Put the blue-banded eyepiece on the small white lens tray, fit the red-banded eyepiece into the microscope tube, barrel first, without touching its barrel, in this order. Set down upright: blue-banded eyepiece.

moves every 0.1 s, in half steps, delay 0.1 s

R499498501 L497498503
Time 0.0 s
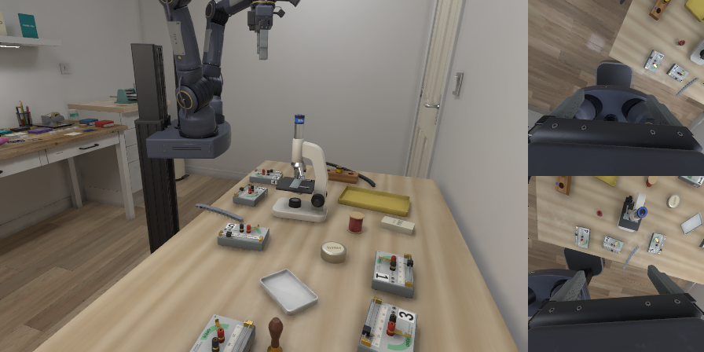C519 R498496493500600500502500400110e428446528 L495489604500600500502500400110e444444662

R500502500500504497500
R506508497498508493484
R513518493498516487500 L499500501
R518524487498522482479
R521530484498528479500
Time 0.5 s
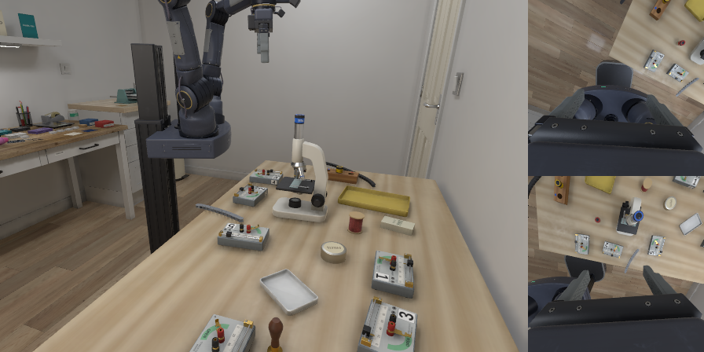C519 R500499492506600499494500400087e428446528 L496489604500600500502500400110e444444662

R524532484498528476482
R524532484497528477500
R524530484494530478482
R524530484494530478500
R524532484492528476500
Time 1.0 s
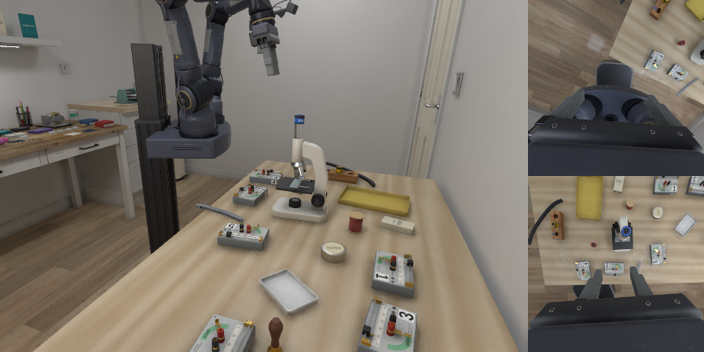C519 R507508487524597492469500405046e425446530 L496489604500600500502500400110e444444662

R524532484491528478500
R524530484490530479500
R525530482488530481500
R524532484487530479500
R522530485487526482500
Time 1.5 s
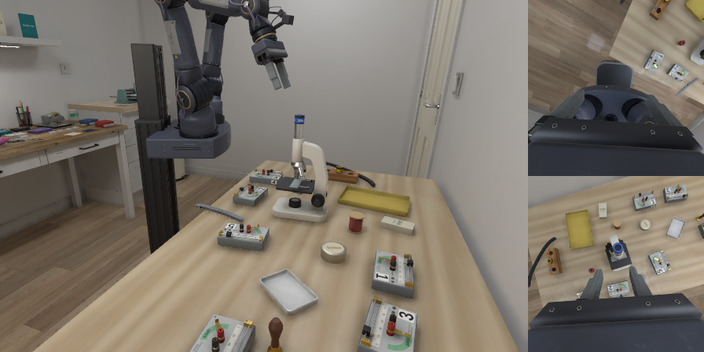C519 R514516482537590476445500416046e424446532 L496489604500600500502500400110e444444662

R521526487488524483500
R515518490490518488500
R508512494493512490500
R503506497496508496500
R500502500
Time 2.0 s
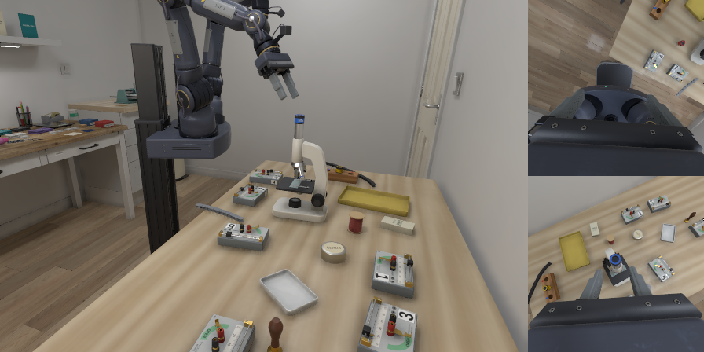C519 R518522479542582462432500427046e426446531 L496489604500600500502500400110e444444662

R500500500499502499500
hold
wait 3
R497498503
R496496504
hold
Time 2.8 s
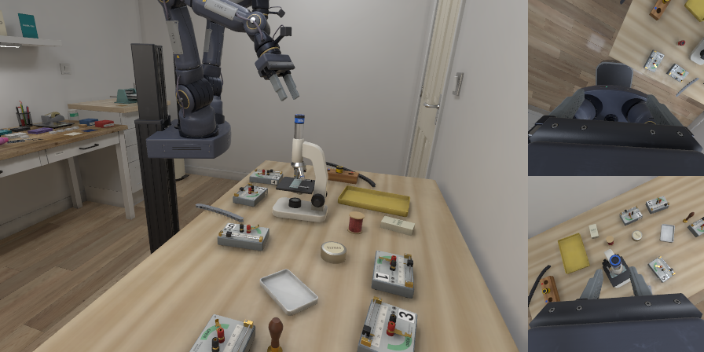C519 R518523479542582460431500428046e426446531 L496489604500600500502500400110e444444662

hold
hold
R510516493
R521534481
R529550475
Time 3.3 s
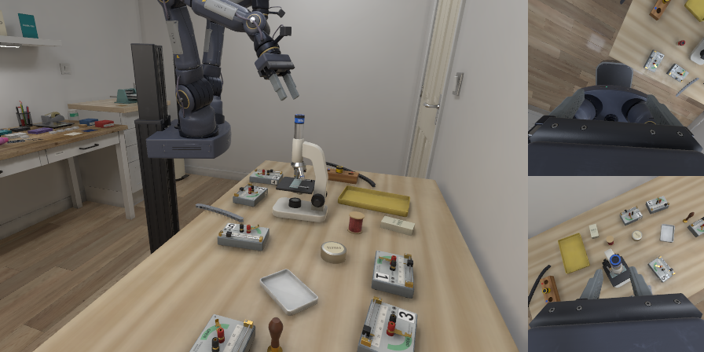C519 R519523479542582460431500428046e427446530 L495489605500600500502500400110e444444662

R526554475499500501500
R519546482
R512534490500500500474
R506520494
R501510499
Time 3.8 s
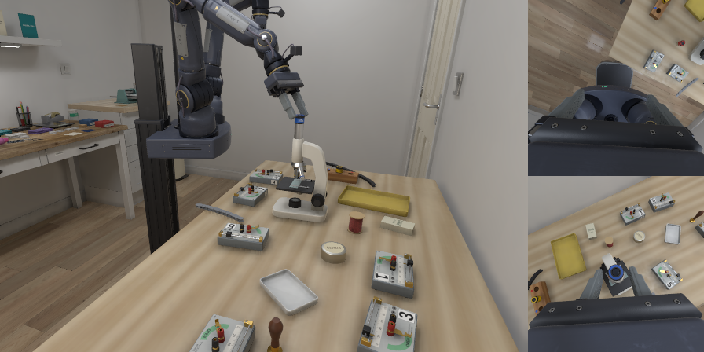C519 R525536473541582460431500428046e438448522 L496489604500600500502500400110e444444662

hold
hold
hold
hold
hold
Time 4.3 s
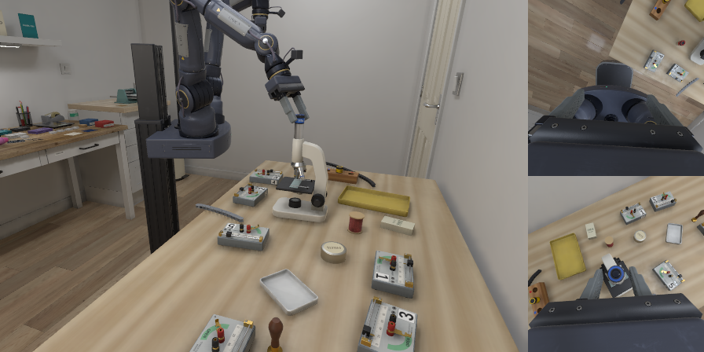C519 R525537473541582461431500428044e439449521 L496489604500600500502500400110e444444662

hold
hold
R497484503
R497470503500500500492
R497462503
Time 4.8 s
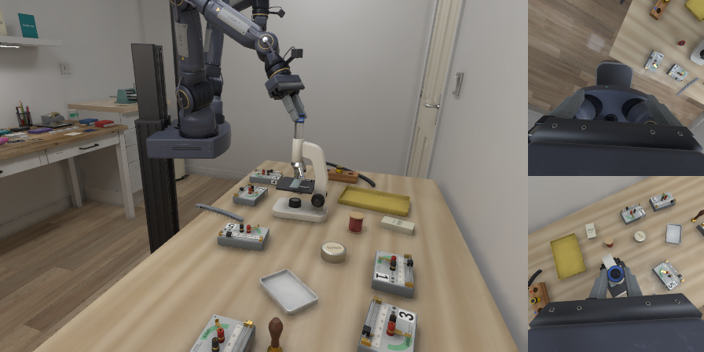C519 R525535473541582460431500428027e438448522 L496489604500600500502500400110e444444662

R499460501
R496458496
R495460485499502499500
R490478455500506500500
R488498425500508500500
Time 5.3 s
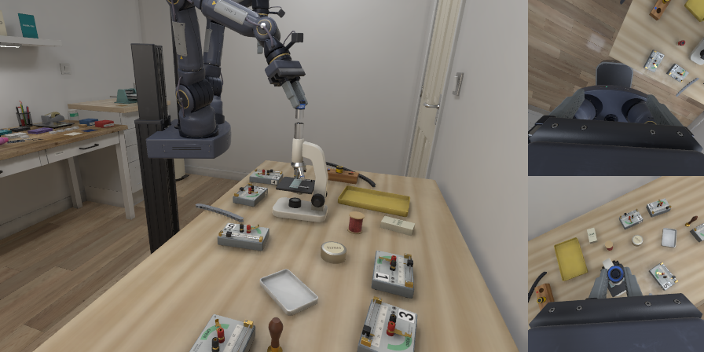C519 R525526470541582460430500428027e435447524 L496489604500600500502500400110e444444662

R485522408500510500500
R483538404499510499500
R483548404499512499500
R485552406499512499500
R486554410499510499500
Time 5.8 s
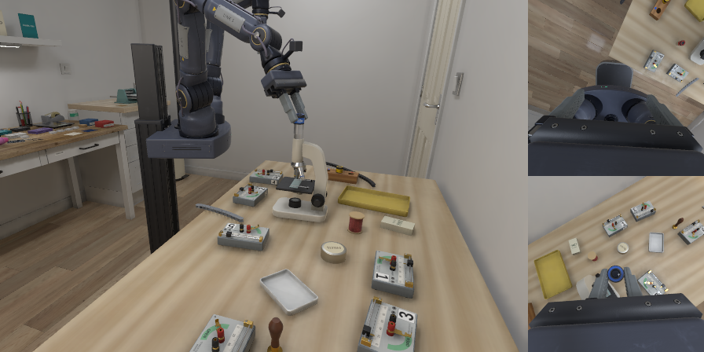C519 R522534447537582457424500435027e443451517 L496489604500600500502500400110e444444662

R483558410500510500500
R483558413499510501500e531544441
R485558414497510500500
R485560411499510499500
R485558411499510499500
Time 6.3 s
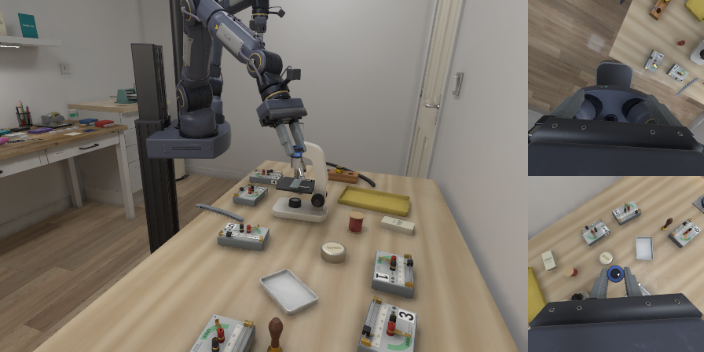C519 R518550424533582454419500442027e452461503 L496489604500600500502500400110e444443662

R486560410500510500500
R486558413500510500500
R486560413499510499500
R486558415499508499500
R485562420499508499500
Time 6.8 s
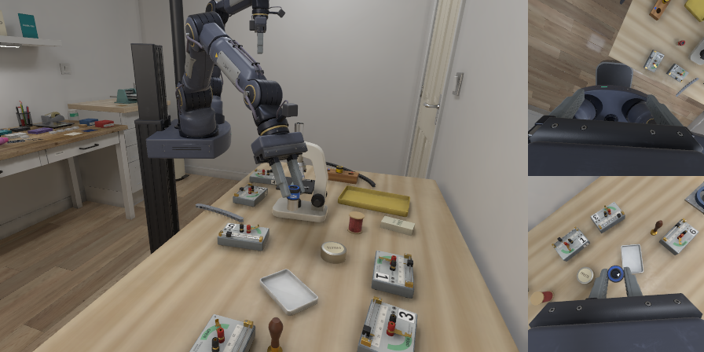C519 R515566400529582451414500449027e458479487 L496489604500600500502500400110e444443662

R487568424500508500500
R490572435497508500500
R491578445497508500500
R493578461
R497574477500502500500
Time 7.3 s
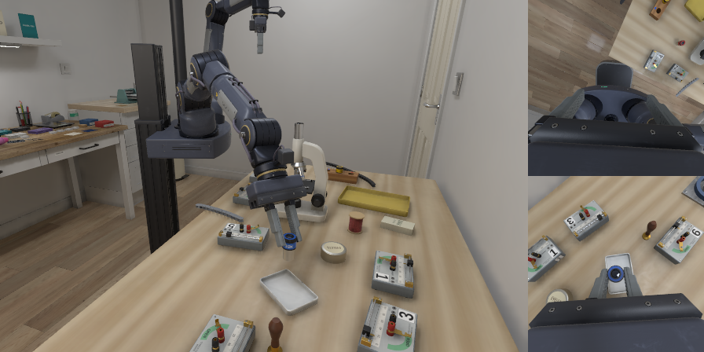C519 R512585382525582449411500455027e462504477 L496489604500600500502500400110e444443662

R497556492
R497536500
R499516501
R499510504
hold
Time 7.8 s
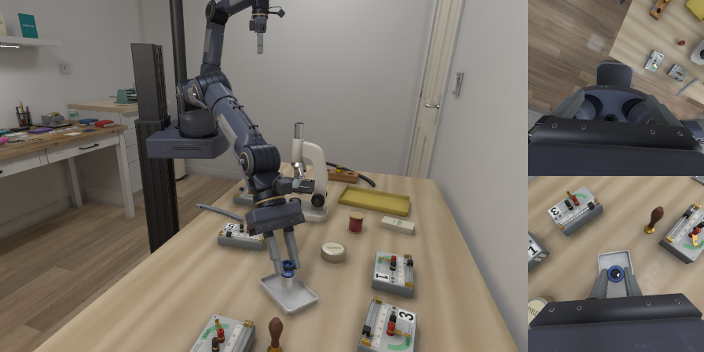C519 R512597380525582449411500455027e463517474 L496489604500600500502500400110e444443662

hold
R499496501
hold
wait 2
R499500501
R499504501
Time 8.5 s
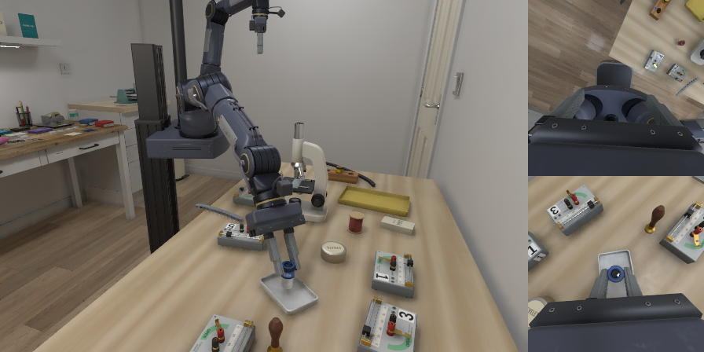C519 R512597380525582449411500455027e464518474 L496489604500600500502500400110e444443662

R499506501
R499506501499500499500
R499508501
R499508501
R500504500
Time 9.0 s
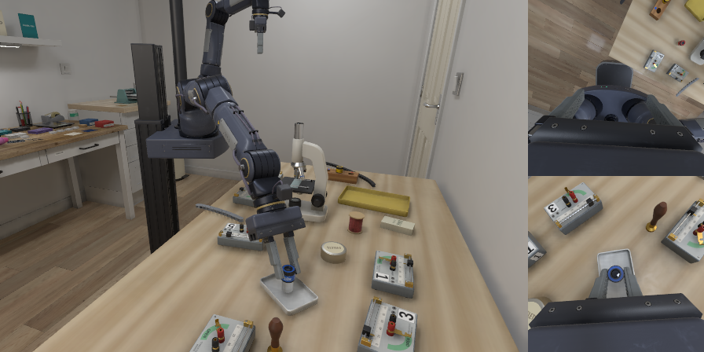C519 R512600380525582449411500455027e464520474 L496489604500600500502500400110e444443662

R499502501
R499504501
R497504503
R497496503
hold
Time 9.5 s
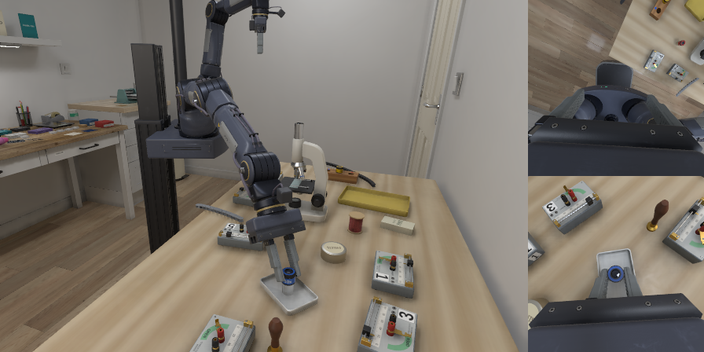C519 R512601380526582448411500455027e464521474 L496489604500600500502500400110e444443662

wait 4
R499498501500500500519
hold
R499496501
hold
hold
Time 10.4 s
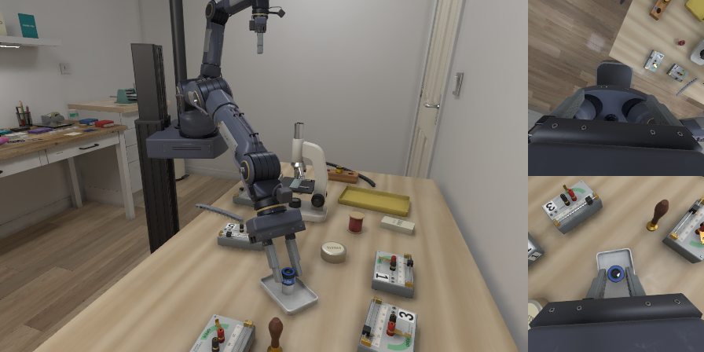C519 R512601380525582449411500455041e464521474 L496489604500600500502500400110e444443662

hold
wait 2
R496476507
R495452511
R489428520500500497500
R487430534
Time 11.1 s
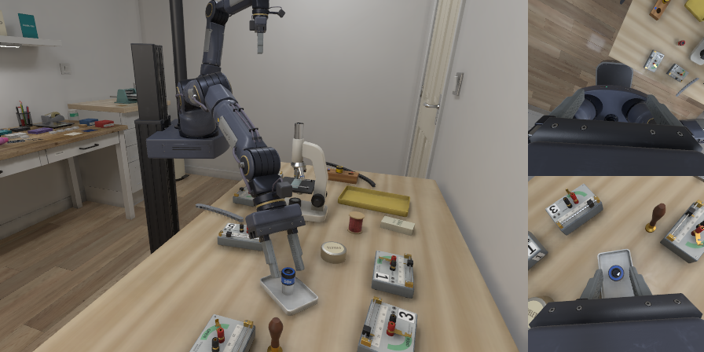C519 R512596381525582449411500455046e463516474 L496489604500600500502500400110e444443662

R479440557500498500500
R475458581500496500500
R470476598500494500500
R470490607501494501500
R469496614501494501500
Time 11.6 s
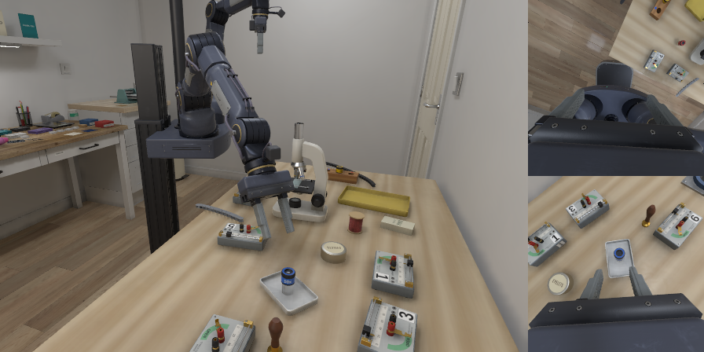C519 R507584396527581449412500453046e458490481 L496489604500600500502500400110e444443662

R469498614500494500500
R468500613500494500500
R468500613503494500500
R468500613503494500500
R469500611500494500500
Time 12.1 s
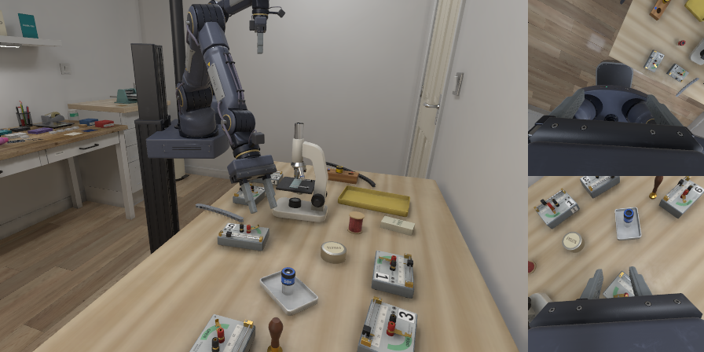C519 R499584425530582451414500449046e458472493 L496489604500600500502500400110e444443662

R469500614500494500500
R468498613500494500500
R466500611501494501500
R466500614501494501500
R469500614500494500500
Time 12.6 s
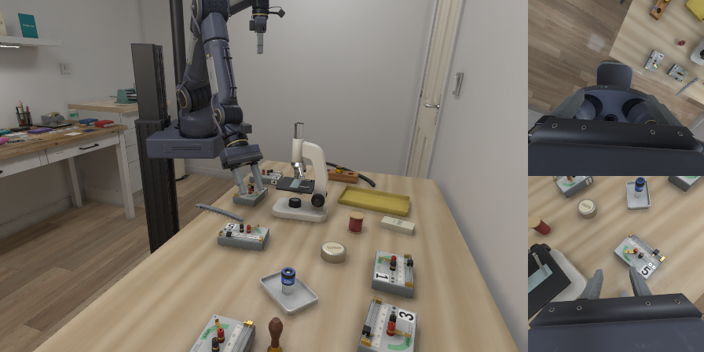C519 R491584453532582452417500444046e459462505 L496489604500600500502500400110e444443662

R469498614500494500500
R472498614500494500500
R479500612500492500500
R497500613500490500500
R520500610500490500500
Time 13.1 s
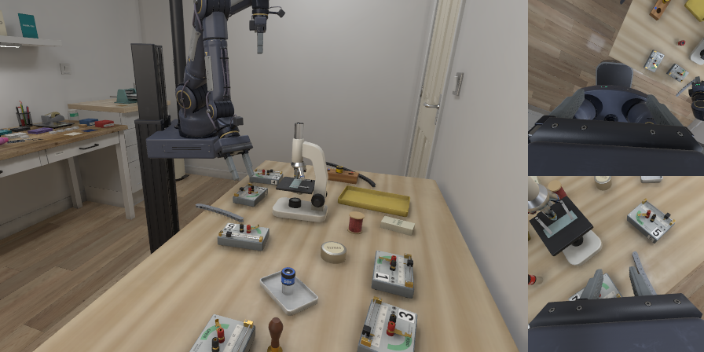C519 R484584483535582454420500440046e460458512 L496489604500600500502500400110e444443662

R548498601500488500500
R570498586500486500500
R592498568500484500500
R603500554500486500500
R607498544501486499500
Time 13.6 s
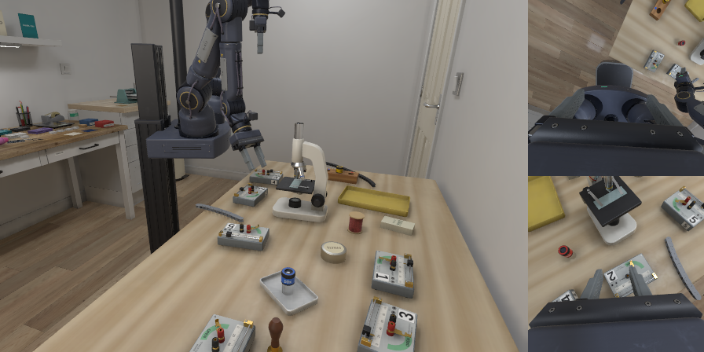C519 R498584506539582458427500431046e473458522 L496489604500600500502500400110e444443662

R607500541501486499500
R596504536500488500500
R587510533500488500500
R561514522
R537518513501494499500
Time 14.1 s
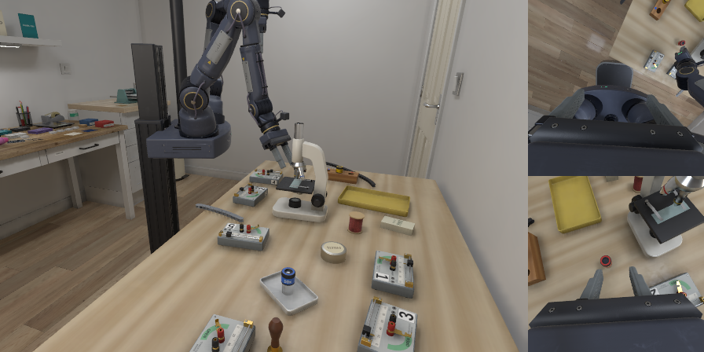C519 R524585515544582463435500424046e483460534 L496489605500600500502500400110e444443662

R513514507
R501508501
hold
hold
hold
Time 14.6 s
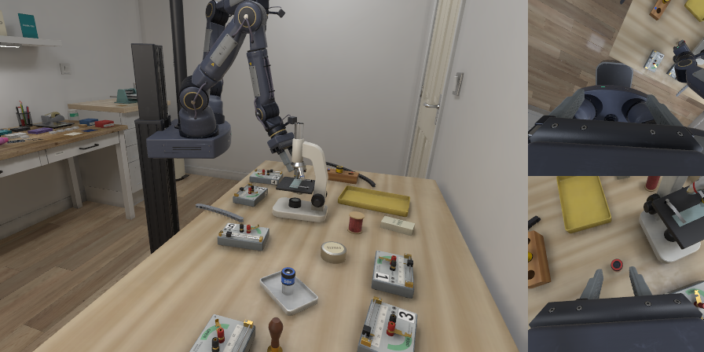C519 R529588517545582464437501422046e488464535 L496489604500600500502500400110e444443662

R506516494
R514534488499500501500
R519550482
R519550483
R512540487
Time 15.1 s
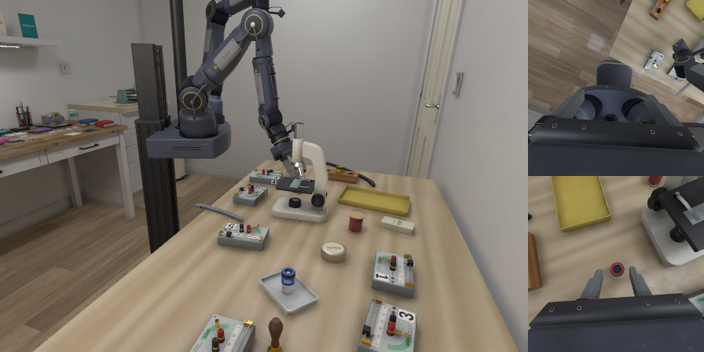C519 R533596514544582464437499422046e493469533 L496489605500600500502500400110e444443662

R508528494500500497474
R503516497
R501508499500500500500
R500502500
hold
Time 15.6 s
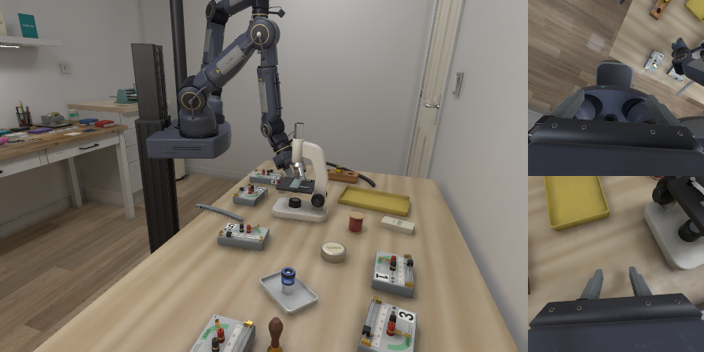C519 R534602513545582464437500422040e498476530 L496489604500600500502500400110e444443662

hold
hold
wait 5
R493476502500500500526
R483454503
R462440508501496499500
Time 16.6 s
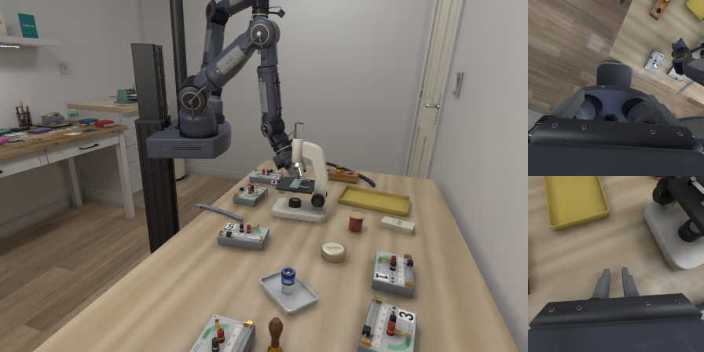C519 R534601513544582464437500422020e497475531 L496489604500600500502500400110e444443662

R439446512500494500500
R423460515500494500500
R418480516500494500500
R435494513
R456500508500498500500
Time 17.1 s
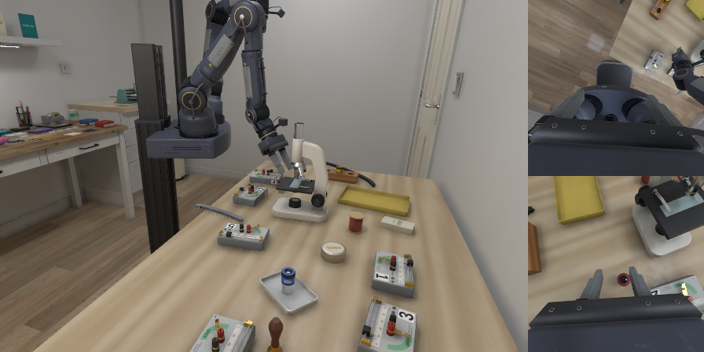C519 R519590516546582466441500419046e485464528 L495489605500600500502500400110e444443662

R475500506
R486500503
R493498502
hold
hold
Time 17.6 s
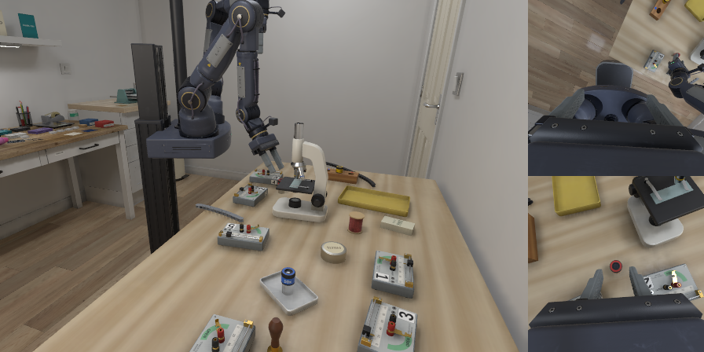C519 R513590517547582467442500419046e484464526 L496489604500600500502500400110e444443662

hold
R506514497
R513532493499498499500
R518544490
R518546490
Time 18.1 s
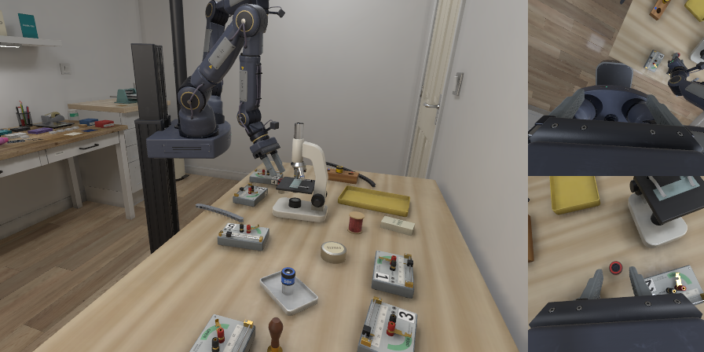C519 R515594516547582467442500418046e488467525 L496489605500600500502500400110e444443662

R514536491
R506524494500500500474
R503514497
R501508499
hold
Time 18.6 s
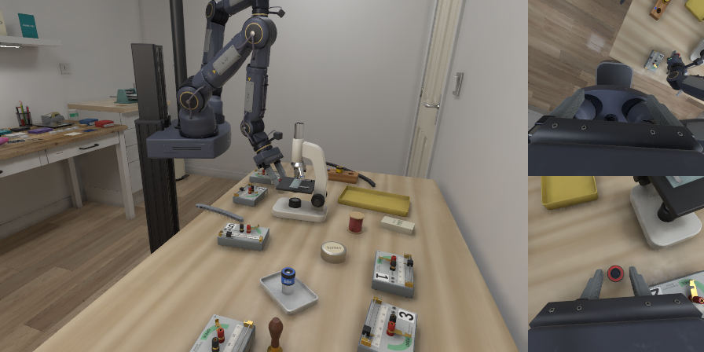C519 R517602514547582467442500418039e495476523 L496489604500600500502500400110e444443662

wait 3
R499498501500500500493
hold
hold
R499478501
R499456501
R497438500
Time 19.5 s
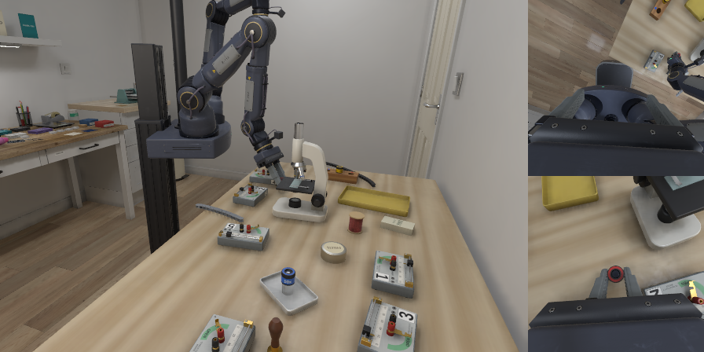C519 R518599514547582467442500418027e494475523 L496489604500600500502500400110e444443662

R497432500
R499426499499502499500
R500420494
R500414489499502499500
R501412482497504497500
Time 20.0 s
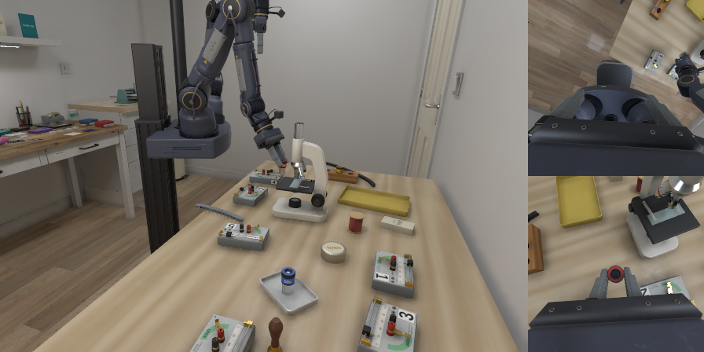C519 R518581513547581466442500419027e477458528 L496489604500600500502500400110e444443662

R502410477497504497500
R504402473496506496500
R503400470496506496500
R505402466496506496500
R505402460496506496500
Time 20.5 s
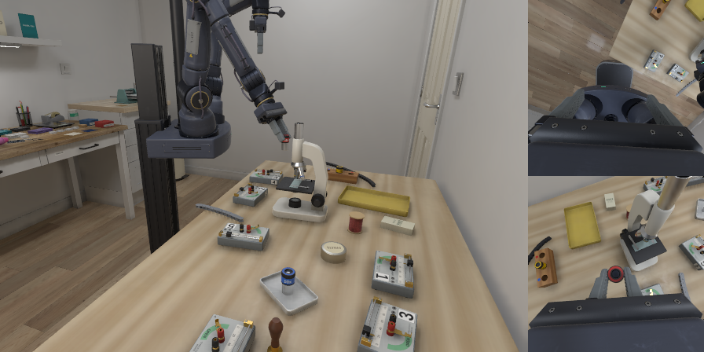C519 R519557506548579462438500421027e449446532 L496489605500600500502500400110e444443662

R503402453496508496500
R504400446496508496500
R508406439496506496500e437522462
R514416427496506496500
R516428419496506496500
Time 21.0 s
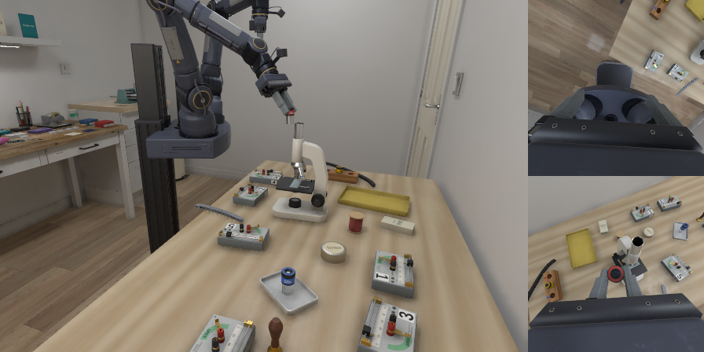C519 R521533492549576457434500425027e424451517 L495489604500600500502500400110e444443662

R517448415
R518470420497502497500
R513494446496502499500
R506512473
R501516493
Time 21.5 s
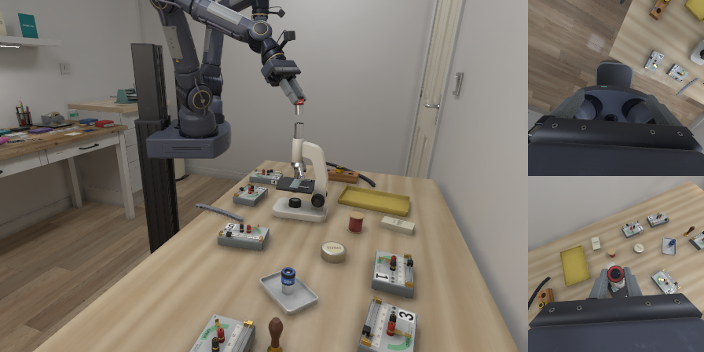C519 R525525474549574454431500427027e425450518 L496489604500600500502500400110e444443662

R497512500
hold
hold
hold
R497500503
R499504501501500499500
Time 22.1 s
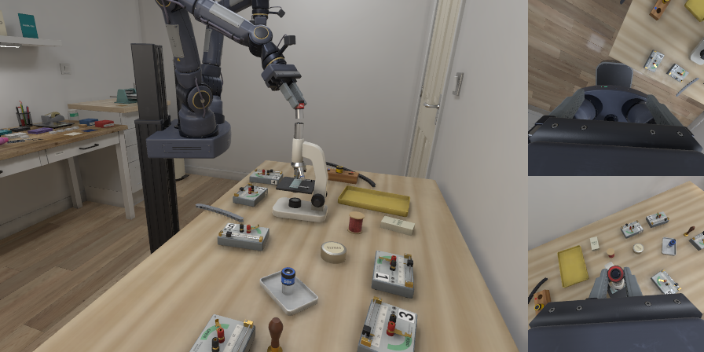C519 R525527473549574453431499427027e428449520 L496489604500600500502500400110e444443662

R497508500
R497510500
R499510501
R499508501
R499506501
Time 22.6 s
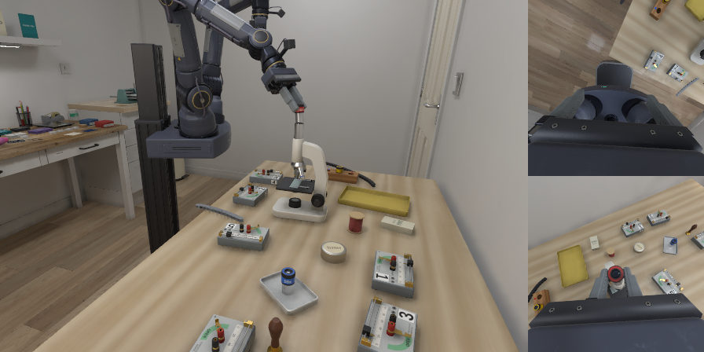C519 R525530473549574454431500427027e431448521 L496489604500600500502500400110e444443662

R497504503
R496502504501500501500
R497500503506500506500
R499500501509502511500
R499500499510502512500
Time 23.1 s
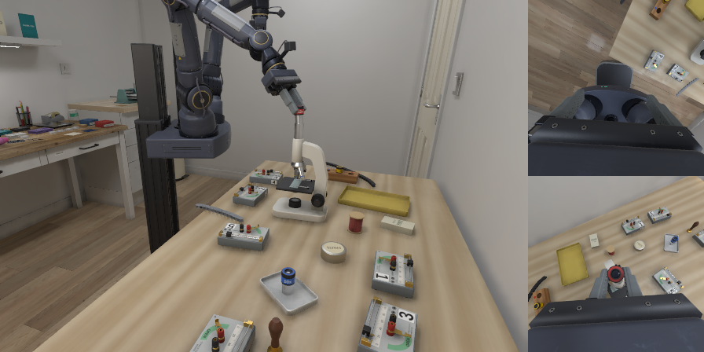C519 R525531473547576456431501427027e432448522 L496489604500600500502500400110e444443662

R501500499509500511500
R501500499507500507500
R500502500504500504500
R500504500
R499508501
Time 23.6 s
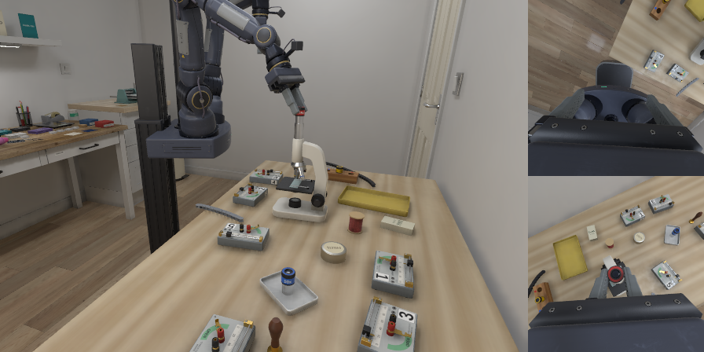C519 R525532473541582461431500428027e439446527 L496489604500600500502500400110e444443662

R499508501
R499510501499500499500
R499510501
R499510501499500499500
R499510501
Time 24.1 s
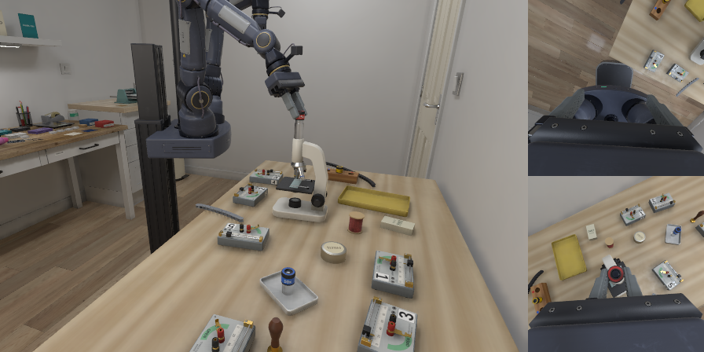C519 R525535473541582461431500428027e442446528 L496489604500600500502500400110e444443662

R499510501
R497508503e503502497
R497506503e500502494
hold
hold
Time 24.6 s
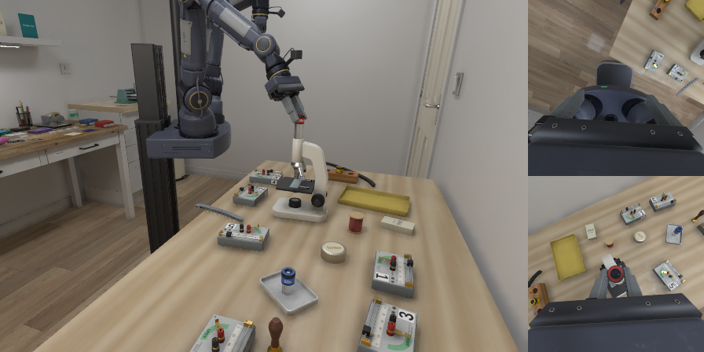C519 R525537473542582460431500428027e443446528 L496489604500600500502500400110e444443662

R497500503500500500519
R497498503
R493480507
R488458513
R474442525
R461438535e397524449
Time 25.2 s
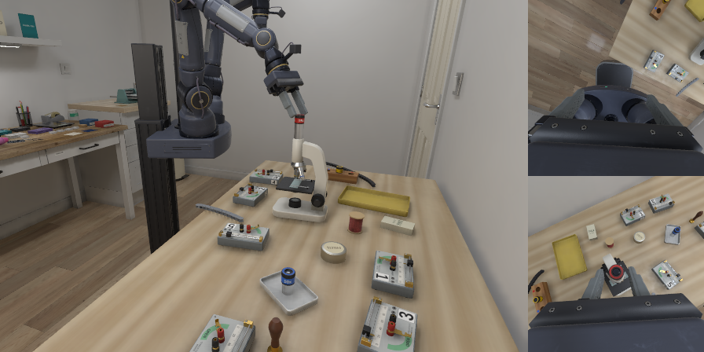C519 R524532474542582460431500428046e438447526 L496489604500600500502500400110e444443662

R450450544
R445464550
R454478542
R467486529
R483494515
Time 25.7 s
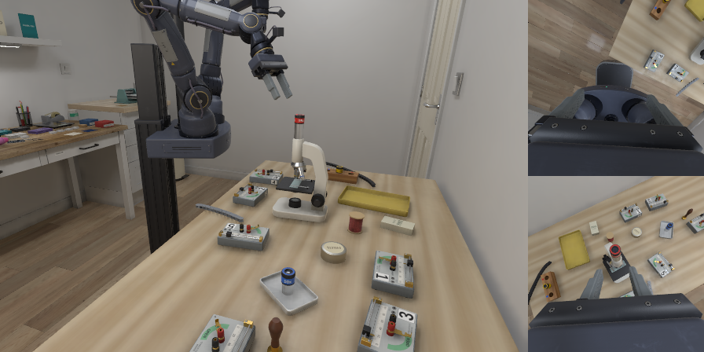C519 R513522484542581460431500428046e414454515 L495489604500600500502500400110e444443662

hold
R499500504
hold
hold
hold
